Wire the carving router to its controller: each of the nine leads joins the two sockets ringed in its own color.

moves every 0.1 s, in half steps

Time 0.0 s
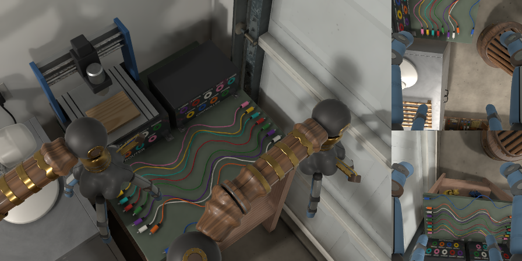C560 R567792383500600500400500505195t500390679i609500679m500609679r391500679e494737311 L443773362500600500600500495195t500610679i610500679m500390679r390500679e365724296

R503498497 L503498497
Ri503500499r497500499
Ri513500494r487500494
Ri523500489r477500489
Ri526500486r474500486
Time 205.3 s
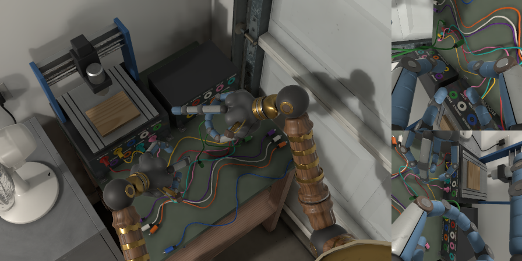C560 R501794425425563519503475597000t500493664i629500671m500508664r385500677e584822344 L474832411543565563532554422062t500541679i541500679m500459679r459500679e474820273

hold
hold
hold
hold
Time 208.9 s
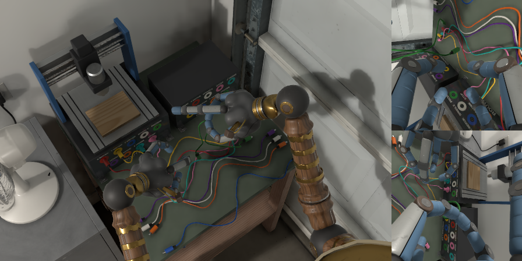C560 R501794425425563519503475597000t500493664i629500671m500508664r385500677e584822344 L474832411543565563532554422062t500541679i541500679m500459679r459500679e474820273

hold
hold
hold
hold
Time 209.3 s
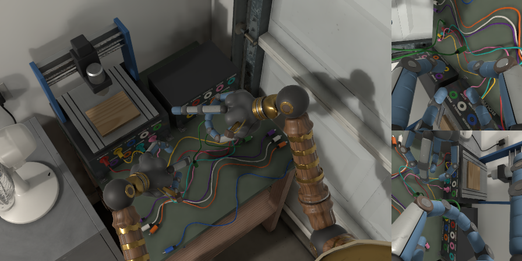C560 R501794425425563519503475597000t500493664i629500671m500508664r385500677e584822344 L474832411543565563532554422062t500541679i541500679m500459679r459500679e474820273

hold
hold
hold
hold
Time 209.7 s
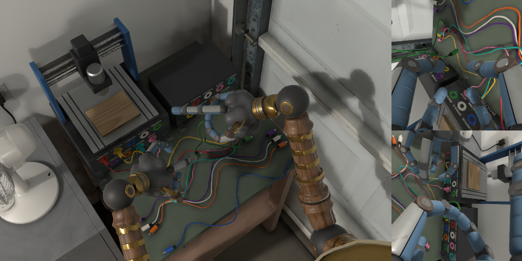C560 R501794425425563519503475597000t500493664i629500671m500508664r385500677e584822344 L474832411543565563532554422062t500541679i541500679m500459679r459500679e474820273

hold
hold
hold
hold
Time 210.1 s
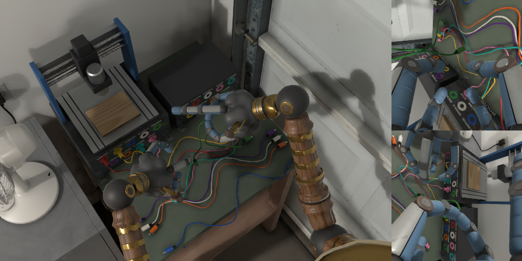C560 R501794425425563519503475597000t500493664i629500671m500508664r385500677e584822344 L474832411543565563532554422062t500541679i541500679m500459679r459500679e474820273

L512510512486482498500
L524520529472464495500
L531522535465458496500
L528522534466460497500
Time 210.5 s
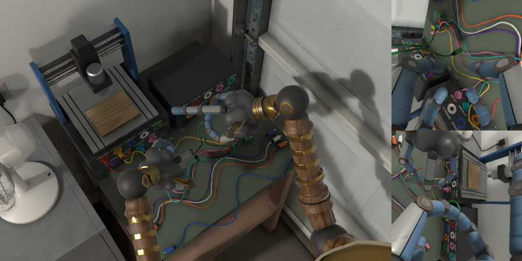C560 R501794425425563519503475597000t500493664i629500671m500508664r385500677e584822344 L478836417533574559550539423062t500541679i541500679m500459679r459500679e476818279

L524524531471464498500
R498498496 L523522527475468498500
L524522524479474498500
L522522521485480500500t500497500i498500500m500502500r503500500
